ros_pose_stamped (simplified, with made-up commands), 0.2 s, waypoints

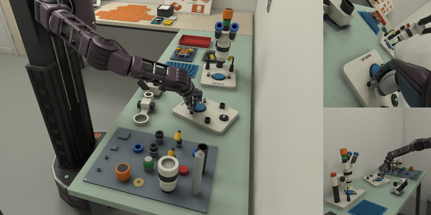R 612 -129 45, 19 -4 -98, 19 98 0, 3, tips 12 30 104, 19 46 106, 5 45 105, -8 36 47, -18 35 43. Base. Camera 732 -965 651, -23 78 -59, 96 28 0
pose: {position: {x: 0.6121, y: -0.1292, z: 0.0447}, orientation: {x: 0.096, y: 0.991, z: -0.010, w: 0.096}}
gripper: {position: 0.0032}
thumb: {thumb_x: 0.0125, thumb_y: 0.0299, thumb_z: 0.1040}
index: {index_x: 0.0192, index_y: 0.0462, index_z: 0.1056}
middle: {middle_x: 0.0046, middle_y: 0.0451, middle_z: 0.1049}
ring: {ring_x: -0.0084, ring_y: 0.0365, ring_z: 0.0469}
little: {little_x: -0.0184, little_y: 0.0353, little_z: 0.0430}
base: {forward: 0.0000, left: 0.0000, turn_left: 0.000}

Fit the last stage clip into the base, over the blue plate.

pose: {position: {x: 0.6121, y: -0.1292, z: 0.0387}, orientation: {x: 0.091, y: 0.991, z: -0.007, w: 0.093}}
gripper: {position: 0.0000}
thumb: {thumb_x: 0.0145, thumb_y: 0.0428, thumb_z: 0.1001}
index: {index_x: 0.0177, index_y: 0.0348, index_z: 0.1008}
middle: {middle_x: 0.0046, middle_y: 0.0412, middle_z: 0.1030}
ring: {ring_x: -0.0085, ring_y: 0.0367, ring_z: 0.0467}
little: {little_x: -0.0181, little_y: 0.0353, little_z: 0.0431}
base: {forward: 0.0001, left: -0.0004, turn_left: 0.000}
